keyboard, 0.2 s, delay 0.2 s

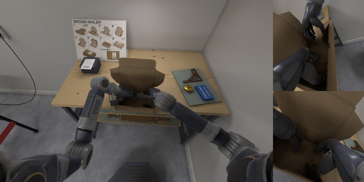R 75 589 392, -21 97 11, 13 -8 99, 52, tips 14 14 124, 21 80 125, 4 81 125, -12 81 122, -28 83 109. L -57 606 391, 0 100 1, -91 1 -40, 66, tips 15 -6 125, 21 -87 126, 4 -87 126, -12 -88 122, -27 -90 109. Base. Head 0 52. Camera 1473, 0 79 62, 100 0 0

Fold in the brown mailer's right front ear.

R> a2 s3 l1 thumb 1 -1 0 L> x23 thumb 1 -14 -2 index 1 8 -1 middle 0 4 -1
